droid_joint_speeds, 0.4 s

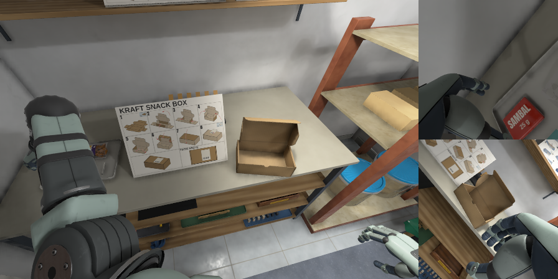R joints 169 55 -13 136 -4 -5 -85, 403 -217 202, 17 19 -97, 64 72 25, 37, tips 13 14 104, 18 64 105, 4 64 105, -10 64 102. L joints 123 60 -54 62 12 -30 61, 121 802 93, 1 0 -100, 72 -70 0, 81, tips 12 10 103, 20 -88 105, 5 -89 105, -8 -34 59. Torso joints 748. Base. Head 33 47. Camera 119 45 681, 57 37 -73, 54 -84 0

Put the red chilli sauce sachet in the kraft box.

[0.00, 0.00, 0.00, 0.00, 0.00, 0.00, 0.00, 0.54, 0.000, 0.000, 0.000, 0.000, 0.000, 0.000, 0.000, 0.000, 0.000, 0.000, 0.000, 0.000, -0.11, 0.05, 0.10, -0.06, 0.01, 0.01, 0.01, 0.09, 0.000, -0.023, 0.002, 0.000, 0.018, 0.002, 0.002, 0.017, 0.000, 0.000, -0.003, -0.004, 0.000, 0.000, 0.000, 0.000, 0.00, 0.00]
